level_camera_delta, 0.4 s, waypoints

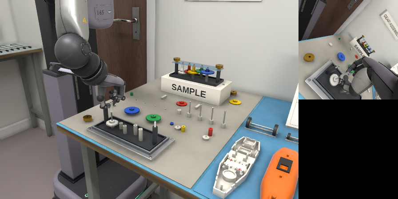R -99 269 566, 4 100 5, 59 -6 80, 2, tips 15 28 90, 16 47 92, 5 38 54, -8 36 48. Base. Camera 342, 0 40 92, 100 0 0

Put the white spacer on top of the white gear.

R501526500500500500498t500504498i501496498m500499501r500500500 B500500500
